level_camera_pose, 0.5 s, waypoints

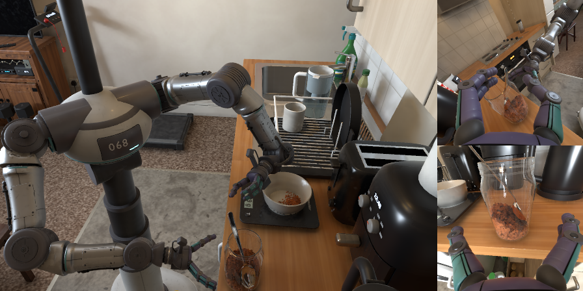R -8 629 429, 99 17 1, 1 0 -100, 83, tips 0 -63 88, 8 63 88, -8 63 88. L 45 515 522, -64 9 -77, -62 53 58, 32, tips 0 22 96, 8 -21 96, -8 -21 97. Camera 698, 0 59 81, 100 0 0
R498657357599517501501500400083t500500500i500500500m500500500 L511629380436509423438553558032t500500500i500500500m500500500

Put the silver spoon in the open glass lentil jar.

R488653357599517501501500400083m500500501 L515623389436509423438553558032
